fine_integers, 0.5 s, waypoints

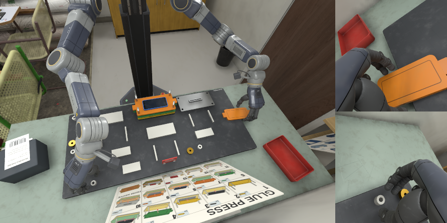R 727 -291 53, 0 0 -100, 64 -77 0, 31, tips 15 24 124, 23 70 125, 6 70 126, -10 41 66, -21 39 60. L 577 416 26, 2 -10 -99, -100 0 -2, 68, tips 15 -6 124, 24 -89 126, 7 -89 125, -10 -40 66, -21 -40 59. Base. Camera 870 -79 654, -51 18 -84, 25 97 5
72702,-29102,5332,-29534,-10676,-24,3051,1510,2420,12415,2334,6950,12512,636,6990,12578,-990,4065,6620,-2123,3910,5978,57704,41641,2590,21822,-21756,1340,6826,1506,-551,12435,2386,-8883,12550,670,-8871,12542,-976,-4022,6563,-2089,-3952,5899,0,0,0

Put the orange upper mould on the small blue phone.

72683,-29125,5342,-29533,-10674,-27,3047,1524,2426,12397,2331,6944,12513,634,6985,12581,-994,4072,6617,-2057,3893,5954,57731,41498,2636,21806,-21774,1333,6889,1516,-509,12433,2382,-8865,12544,663,-8848,12547,-979,-4022,6581,-2060,-3956,5904,1,1,-1
